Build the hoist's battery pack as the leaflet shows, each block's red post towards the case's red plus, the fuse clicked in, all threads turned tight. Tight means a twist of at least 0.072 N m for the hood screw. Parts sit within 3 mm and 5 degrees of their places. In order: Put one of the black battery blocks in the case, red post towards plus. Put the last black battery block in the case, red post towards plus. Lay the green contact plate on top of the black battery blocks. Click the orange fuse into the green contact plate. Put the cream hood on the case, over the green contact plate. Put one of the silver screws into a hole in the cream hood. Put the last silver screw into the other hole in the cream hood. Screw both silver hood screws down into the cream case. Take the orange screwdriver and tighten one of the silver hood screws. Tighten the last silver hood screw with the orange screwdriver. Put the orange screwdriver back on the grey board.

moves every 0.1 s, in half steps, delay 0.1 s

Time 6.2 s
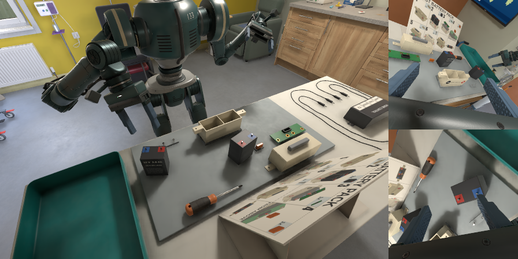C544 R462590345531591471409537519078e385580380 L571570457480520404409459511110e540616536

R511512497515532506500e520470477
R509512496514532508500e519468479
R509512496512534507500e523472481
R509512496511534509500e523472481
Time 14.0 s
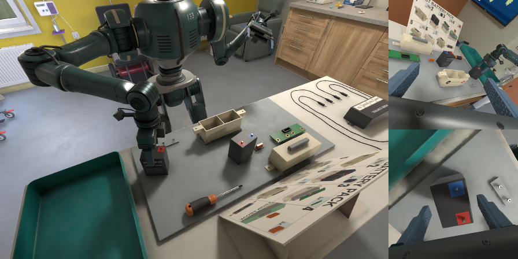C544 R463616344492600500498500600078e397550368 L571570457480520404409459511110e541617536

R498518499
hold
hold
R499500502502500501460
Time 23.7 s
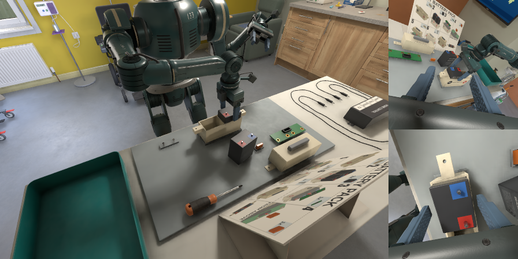C544 R533615394508600505545500411078e456557371 L572572453481523405409460509060e542616536

R503436455507492492500 L524544415525492496500
R507462428509488489500 L525546413526492495500
R511486409510486487500 L524548415527492493500
R510496404508486486500 L524550415529492494500
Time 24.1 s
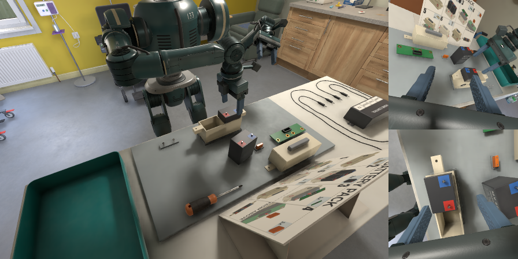C544 R534603385514599510550501414078e452552369 L577581435486540410408462498060e559609535

R509500406508488486500 L526550416529492494500
R509500408508488486500 L524550419529490494500
R509504424505490487500 L522548427526490495500
R506508450502494492500 L522544439525492494500e571430442
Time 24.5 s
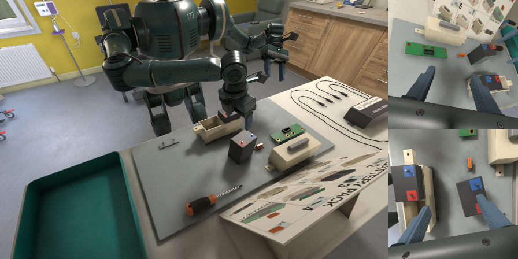C544 R536602363523596518559502419078e450556368 L582592416493560420407468484060e582595527

R504508470500496496500 L521542448525492494500e549462431
R502508480500496496500 L521542448525490494500e525510410
R501504491501498498500 L520548442529490494500e508536391
L517552443532492493500
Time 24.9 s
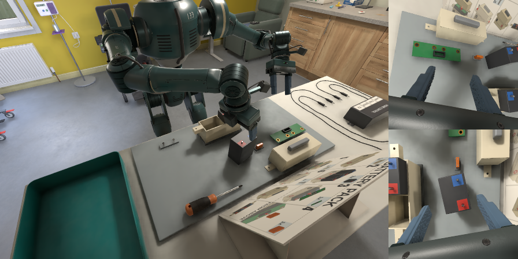C544 R537604355527594521562500421078e451557369 L587602403501574433407476472060e593588510

L516552449533490491500
L514552460531490490500
L511550469530490492500
L509544480527492493500
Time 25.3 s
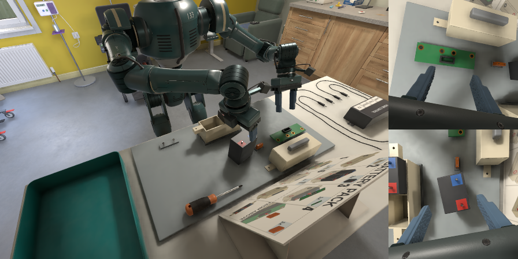C544 R537604355527594521562500421078e452557369 L591614392510588454408490461060e592593487

L507532488520494493500
L504518493511496497500
hold
hold
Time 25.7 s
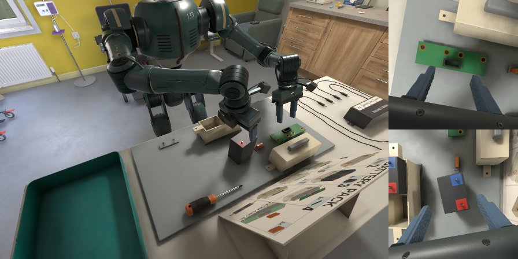C544 R537604355527594521562500421078e452557369 L593622389515594469410500456060e590594477

L499500502500500500500
hold
L500500500
hold
R501502498
hold
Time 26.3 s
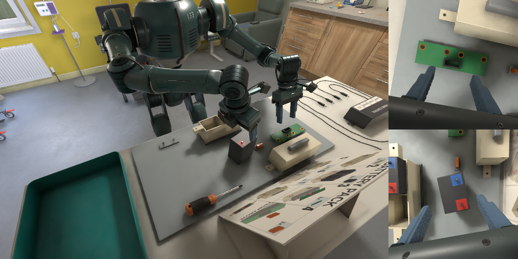C544 R537604355527594521562500421078e452557369 L593622389515594469410500456060e590594477

hold
hold
R507522504 L506514494500498500500
R514544508 L511530490
R517554510 L512538488
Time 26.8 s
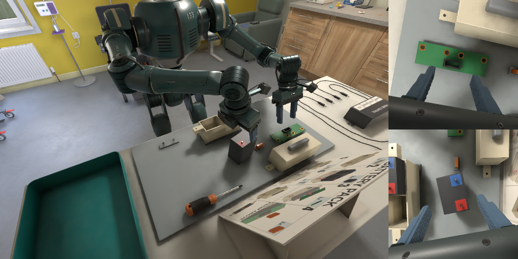C544 R538606355527594521562500421078e452558369 L593623388515594469411500455060e590594476

R516550512 L510538487499498502500
R513544510 L506532490
R509536508 L502526492500500500500
R507520504 L502514497
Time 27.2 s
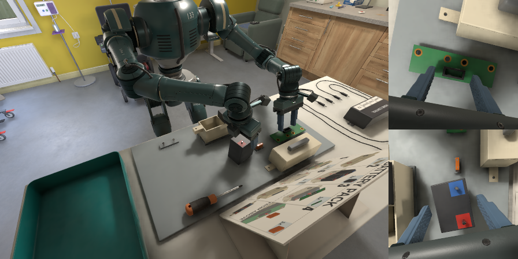C544 R541617358527594521562500421078e456564371 L596631386515594469411499454060e588596476

R502506501 L501504498
hold
hold
R500500500500500500460 L500500500500500500460
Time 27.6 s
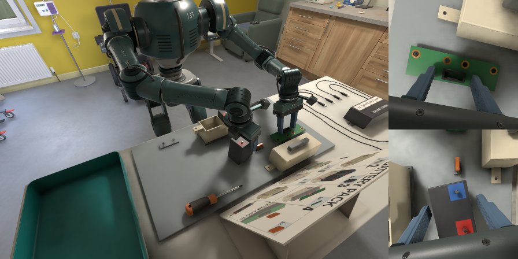C544 R542620358527594521562500421078e456565372 L596633385515594469411499454060e588597475

R500500500500500500460 L500500500500500500460
R500500500500500500460 L500500500500500500460
R500500500500500500460 L500498500500500500460
R500500500500500500460 L500498500500500500460
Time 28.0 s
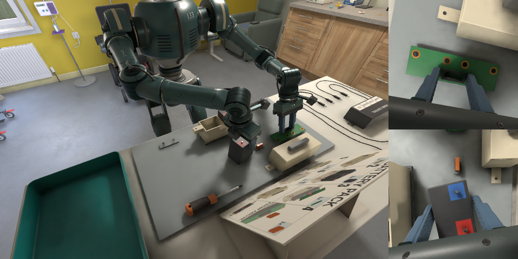C544 R542620358527594521562500421059e456565372 L596633385515594469411499454040e588597475

R500500500500500500490
R500496500500500500490 L500496500
R500474500500500500490 L496474502
R496444502 L489448510
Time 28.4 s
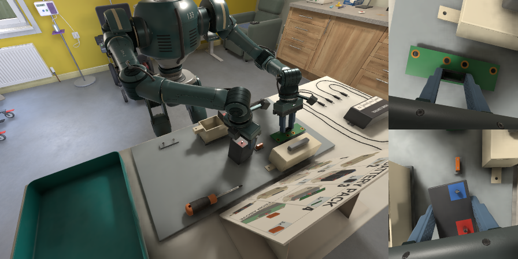C544 R542620358527594521562500421056e456565372 L596632385515594470411499454037e588597475

R489408510499504497500 L468436530
R477388519499506497500 L446434552
R469384521500508500500 L437436561
R465390524500508500500 L436438562502502501500
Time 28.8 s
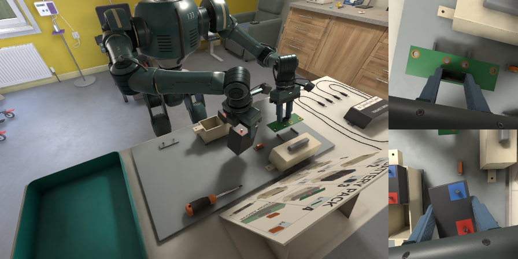C544 R539604360527594520560500420056e452558369 L589620391515594469411499454037e590594478

R461398528501508498500 L436440562e526460520
R449408535501508498500 L438442559e534440517
R432440549499508497500 L451454548e526446511
R420474558501508498500 L465468533e518462506
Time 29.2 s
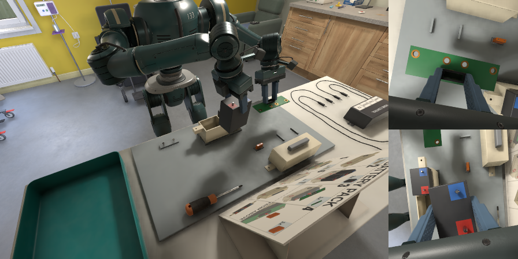C544 R530583366528594519555500416056e442548366 L575606404515594469411500455037e596586483

R415502559502508501500e411502490 L481482517e509478501
R418518557500508500500e412510495 L494494506501500498500
R429544551501508498500e424524500
R441562542501508498500e438532503
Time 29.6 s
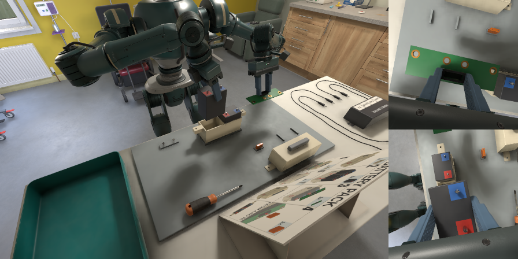C544 R512583379530594516549500413056e423548364 L570602409515594470411500455037e598581483

R456558532502506501500e454528503
R471538522502504501500e467518504
R487514511e483504502
R496500502 L499500502
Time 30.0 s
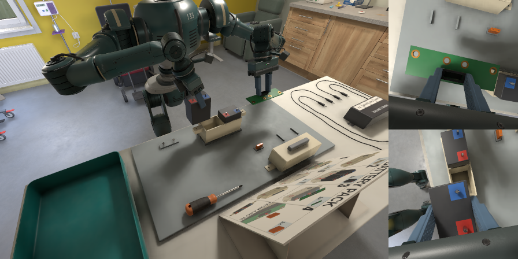C544 R502596386530594515545500411056e412555364 L570602409516594470411500455037e598581483

hold
hold
hold
R522494499
